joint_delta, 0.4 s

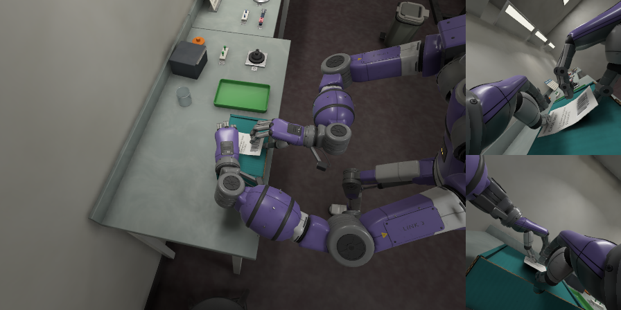R joints 93 11 -85 108 -20 -95 86, 572 77 94, 71 2 -71, 71 -4 71, 21, tips 15 28 125, 21 64 125, 4 64 126, -12 65 122. L joints 92 30 -48 57 129 -60 -78, 658 69 92, 19 -65 -74, -20 71 -68, 12, tips 15 -34 124, 21 -61 126, 4 -61 125, -13 -62 122. Torso joints 340. Base. Camera 551 501 765, 11 -48 -87, -98 -21 -1

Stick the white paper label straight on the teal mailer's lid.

R500500501496501504501499t500501500i500501500m500500500r500500500 L498498499491498497494521t498520503i500500500r500500500 B500500500
